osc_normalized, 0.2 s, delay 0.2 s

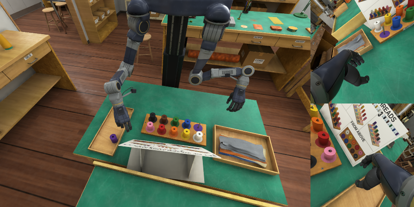R 531 -178 110, 0 0 -100, 82 58 0, 50, tips 14 14 124, 24 79 125, 7 79 125, -10 40 66, -21 39 59. L 234 427 95, 0 -12 -99, -100 0 0, 47, tips 15 -16 124, 21 -78 125, 4 -78 125, -13 -78 122, -28 -80 109. Base. Camera 924 78 836, -62 -14 -77, -22 98 0

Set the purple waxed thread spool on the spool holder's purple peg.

[0.155, -0.152, -0.082, 0.002, 0.013, -0.035, -0.03, 0.000, 0.000, 0.000, 0.000, 0.000, 0.000, 0.000, 0.000, 0.000, 0.000, 0.000, 0.000, 0.000, 0.000, 0.000, 0.000, 0.000, 0.000, 0.000, 0.000, 0.000, 0.04, 0.000, 0.000, 0.000, 0.000, 0.000, 0.000, 0.000, 0.000, 0.000, 0.000, 0.000, 0.000, 0.000, 0.000, 0.000, 0.000, 0.000, 0.000]
